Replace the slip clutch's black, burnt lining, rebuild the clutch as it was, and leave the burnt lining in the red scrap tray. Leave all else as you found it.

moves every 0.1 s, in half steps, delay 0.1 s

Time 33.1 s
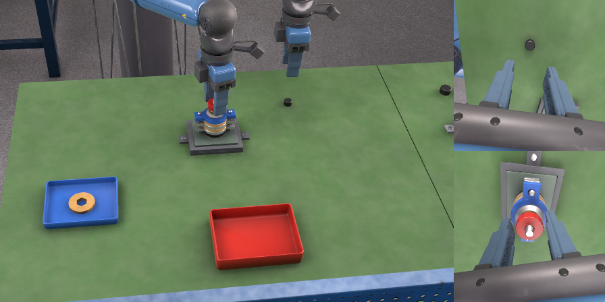C545 R504741529500600500540500408042e447685585 L548738562500600499512499401040e529684639

hold
R500500500500502500500
R500500500500500500460
R500498500500500500460
R500498500500498500460
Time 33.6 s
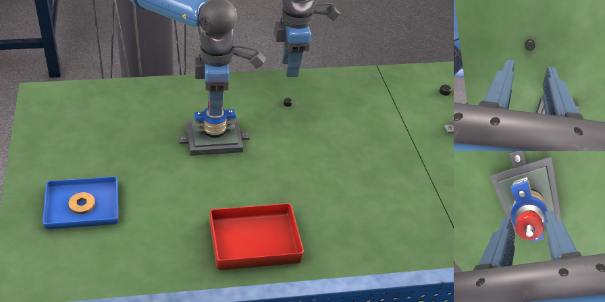C545 R504741529500600500504500400042e447685585 L548738562500600499512499401040e529684639

hold
R500500500500500500464
hold
R500500500500492500500
R500500500500456500500
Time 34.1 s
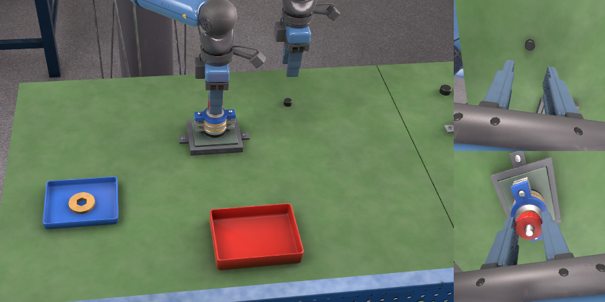C545 R504741529500600500505500400033e447685585 L548738562500600499512499401040e529684639

R500500500500418500500
R500500500500400500500
R500500500500396500500
R500500500500396500500
R500500500500396500500
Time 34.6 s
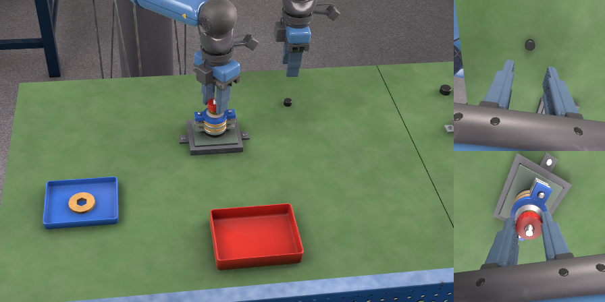C545 R504741529500600500577500436033e447685585 L548738562500600499512499401040e529684639

R500500500500398500500
R500500500500398500500
R500500500500396500500
R500500500500396500500
R500500500500398500500
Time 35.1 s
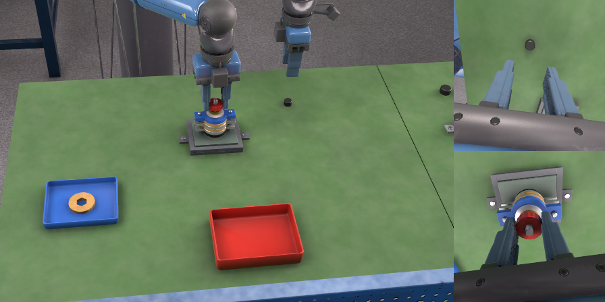C545 R504741529500600500595500530033e447685585 L548738562500600499512499401040e529684639

R500500500500396500500
R500500500500396500500
R500500500500398500500
R500500500500396500500
R500500500500396500500
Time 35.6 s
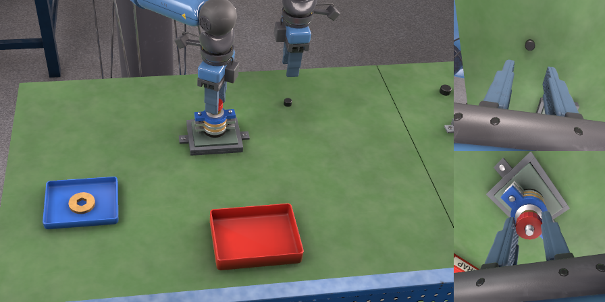C545 R504741529500600500527500596033e447685585 L548738562500600499512499401040e529684639

R500500500500398500500
R500500500500396500500
R500500500500396500500
R500500500500396500500
R500500500500396500500
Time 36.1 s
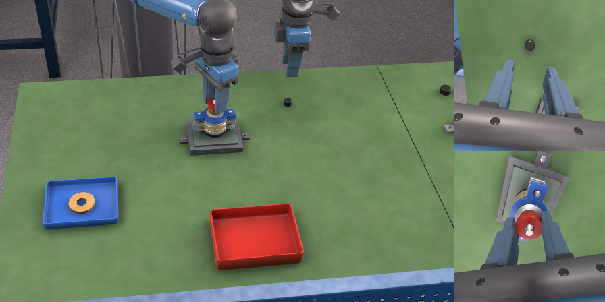C545 R504741529500600500434500575033e447685585 L548738562500600499512499401040e529684639

R500500500500398500500
R500500500500396500500
R500500500500396500500
R500500500500398500500
R500500500500404500510
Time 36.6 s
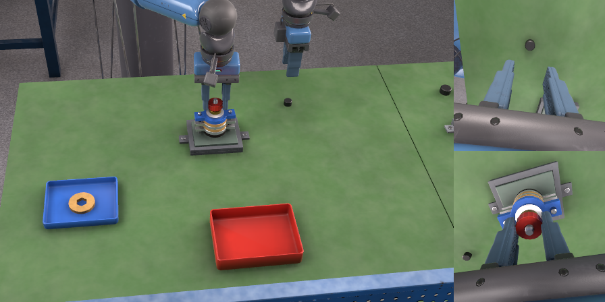C545 R504740529500600500401500485033e447685585 L548738562500600499512499401040e529684639

R500500500500440500500
hold
hold
R500500500500500500500
hold
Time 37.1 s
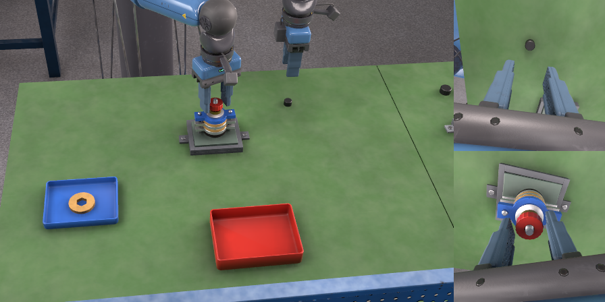C545 R504740529500600500413500451043e447685585 L548738562500600499512499401040e529684639

hold
hold
R499500501500544500500
R499500501500588500500
R500498500500602500500
R500498500500602500500
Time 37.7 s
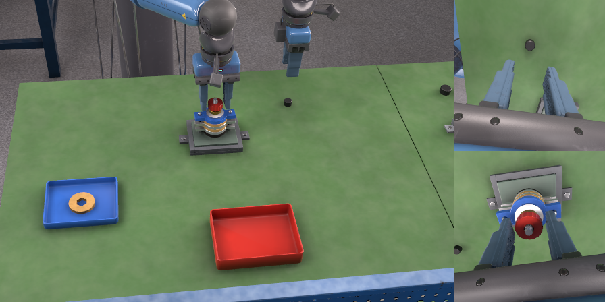C545 R504741529500600500400500492043e447685585 L548738562500600499512499401040e529684639

R500500500500604500500
R500500500500604500500
R500500500500604500500
R500500500500604500500
R500500500500602500500
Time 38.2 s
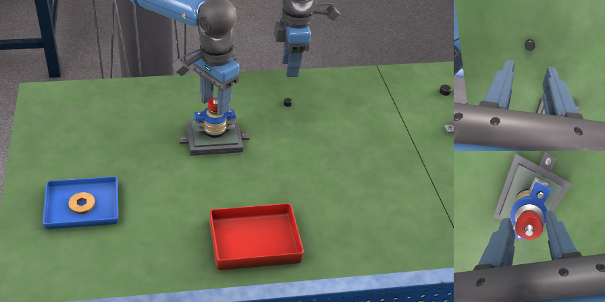C545 R504741529500600500439500580043e447685585 L548738562500600499512499401040e529684639

R500500500500602500500
R500498500500602500500
R500498500500604500500
R500500500500604500500
R500500500500604500500
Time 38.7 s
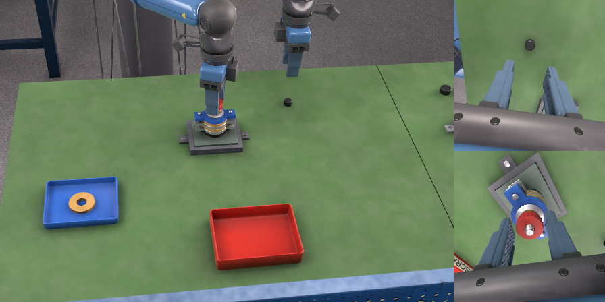C545 R504740529500600500534500594043e447686585 L548738562500600499512499401040e529684639

R500500500500602500500
R500500500500602500500
R499500501500604500500
R499498501501604499500
R500498500501602499500
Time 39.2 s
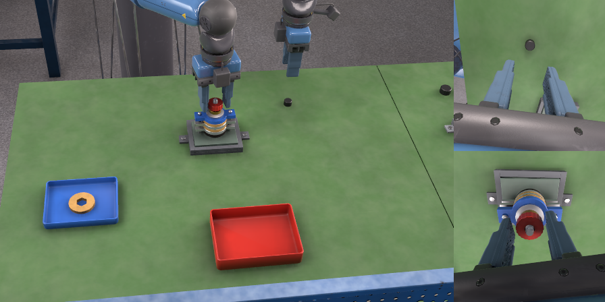C545 R504741529500600500597500523043e447686585 L548738562500600499512499401040e529684639

R500500500500602500500
R501500501500604500500
R501500501500604500500
R500500500500602500500
R500498500500602500500
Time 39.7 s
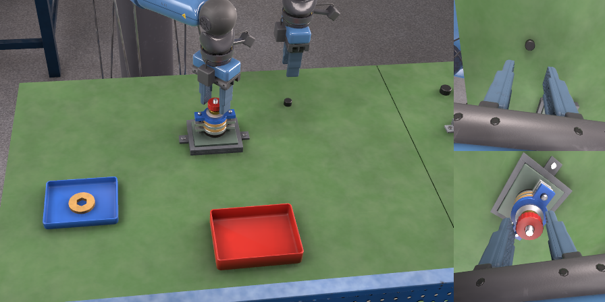C545 R504741529500600500572500431043e447686585 L548738562500600499512499401040e529684639

R500498500500604500500
R500500500500596500460
R500500500500560500460
R500500500500520500460
hold
